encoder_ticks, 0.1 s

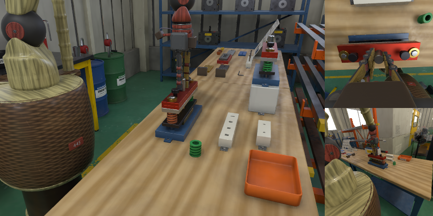R joints -34 10 27 102 0 40 23, 459 284 154, 1 0 -100, 20 -98 0, 23. Torso joints 258. Base. Camera 870 -489 430, -49 78 -39, 85 53 -1
1665,2162,2360,3210,2043,2502,2304,23,258,0,0,2048

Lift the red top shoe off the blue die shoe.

1665,2159,2355,3208,2044,2512,2306,10,258,0,0,2048
